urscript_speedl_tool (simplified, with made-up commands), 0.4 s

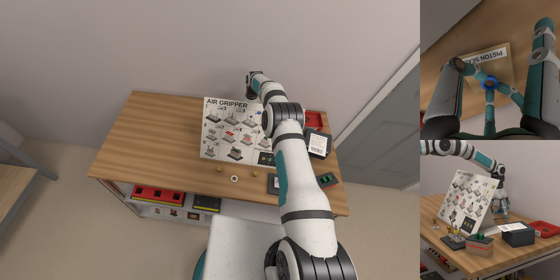R 207 844 751, 1 100 3, 11 -3 99, 26, tips 0 -21 132, 105 -34 137, 12 17 132, -12 17 132, -104 -34 137. Base. Camera 867, 0 82 57, 100 0 0

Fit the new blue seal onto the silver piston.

speedl(in_tool([-0.001, 0.000, -0.027, 0.00, 0.00, 0.00]), a=5)
rq_move(238)
set_thumb([0.000, 0.000, 0.000])
set_index([-0.019, 0.006, 0.009])
set_middle([0.000, 0.000, 0.000])
set_ring([0.000, 0.000, 0.000])
set_little([0.008, 0.003, 0.005])
set_base([0.000, 0.000, 0.000])
